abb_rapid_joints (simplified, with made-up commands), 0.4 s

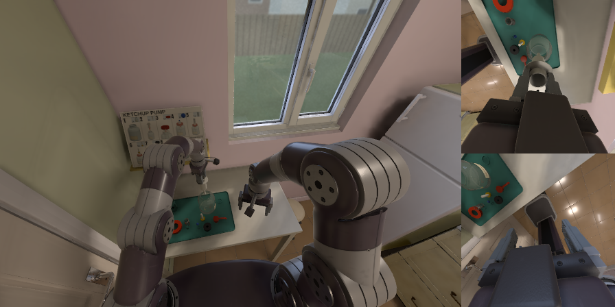R joints -12 -1 17 128 1 35 31, 319 -131 396, 0 1 -100, -33 -94 -1, 94. L joints -11 53 -1 76 0 52 81, 557 93 318, -1 0 -100, 94 -34 -1, 35. Torso joints 897. Base. Camera 26 -9 979, 73 -7 -68, -10 -99 0
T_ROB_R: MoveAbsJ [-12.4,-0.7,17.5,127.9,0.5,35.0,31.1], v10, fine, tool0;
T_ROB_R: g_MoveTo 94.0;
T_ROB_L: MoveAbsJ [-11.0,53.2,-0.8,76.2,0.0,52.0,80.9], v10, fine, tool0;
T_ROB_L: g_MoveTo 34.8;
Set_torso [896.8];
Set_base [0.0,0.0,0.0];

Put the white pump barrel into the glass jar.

T_ROB_L: MoveAbsJ [-11.0,54.5,0.3,76.2,-0.1,49.2,81.0], v40, fine, tool0;
T_ROB_L: g_MoveTo 24.9;
Set_base [-0.1,-0.1,0.0];
